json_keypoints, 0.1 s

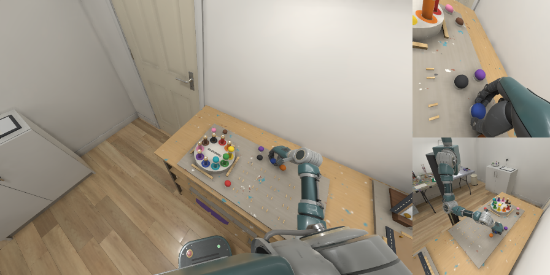R 435 -458 32, 0 0 -100, 100 0 0, 25, tips 15 25 125, 24 65 126, 6 66 126, -10 40 66, -21 39 60. Base. Camera 126 -19 716, 62 -12 -78, -19 -98 0
{"arm": {"points": [435.1, -458.2, 151.5, 412.1, -458.2, 31.6, 457.4, -458.0, 31.5], "thumb": [15.2, 25.1, 124.8], "index": [23.9, 65.1, 125.8], "middle": [6.3, 65.8, 125.9], "ring": [-9.9, 40.4, 66.1], "little": [-20.9, 38.7, 59.8]}, "base": [0.0, 0.0, 0.000]}

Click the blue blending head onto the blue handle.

{"arm": {"points": [435.0, -459.0, 149.8, 420.7, -458.9, 29.8, 448.4, -458.8, 29.7], "thumb": [17.2, 52.1, 114.8], "index": [21.9, 52.1, 120.8], "middle": [5.3, 52.8, 119.9], "ring": [-9.9, 40.4, 63.1], "little": [-20.9, 38.7, 57.8]}}
